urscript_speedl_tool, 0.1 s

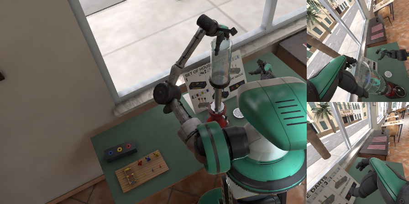R 408 1198 1083, -44 64 63, 82 0 57, 63, tips 15 8 124, 24 85 126, 7 86 125, -10 40 66, -22 39 59. L 181 869 954, 4 100 0, -53 2 -85, 92, tips 15 6 125, 21 -104 125, 4 -100 126, -12 -97 122, -27 -97 106. Base. Camera 2325, -12 79 60, 99 15 0

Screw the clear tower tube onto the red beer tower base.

speedl(in_tool([0.000, 0.000, 0.000, 0.00, 0.00, 0.00]), a=5) # right
rq_move(88) # right
set_thumb([0.000, 0.000, 0.000]) # right
set_index([0.000, 0.000, 0.000]) # right
set_middle([0.000, 0.000, 0.000]) # right
set_ring([0.000, 0.000, 0.000]) # right
set_little([0.000, 0.000, 0.000]) # right
speedl(in_tool([-0.001, 0.001, 0.139, 0.02, -0.01, -0.60]), a=5) # left
rq_move(49) # left
set_thumb([0.000, 0.000, 0.000]) # left
set_index([0.000, 0.000, 0.000]) # left
set_middle([0.000, 0.000, 0.000]) # left
set_ring([0.000, 0.000, 0.000]) # left
set_little([0.000, 0.000, 0.000]) # left
set_base([0.000, 0.000, 0.00])
